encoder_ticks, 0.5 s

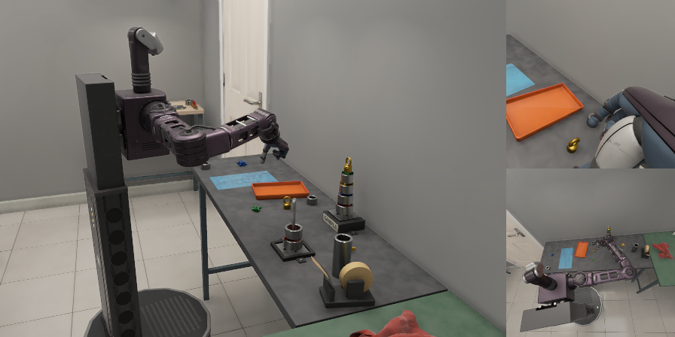R joints 97 99 -89 119 104 -56 17, 386 -322 1017, -5 37 -93, 99 14 0, 36, tips 12 6 105, 13 71 106, 6 36 62, -8 34 55, -18 33 50. Torso joints 638. Base. Camera -327 -1505 1478, 45 83 -34, 88 -48 1
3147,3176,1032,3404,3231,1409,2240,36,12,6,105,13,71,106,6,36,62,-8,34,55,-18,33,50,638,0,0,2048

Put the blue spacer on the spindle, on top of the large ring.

3096,2962,1031,3442,2992,1473,2589,12,13,23,103,14,50,103,5,36,60,-8,34,53,-18,34,49,638,0,0,2048
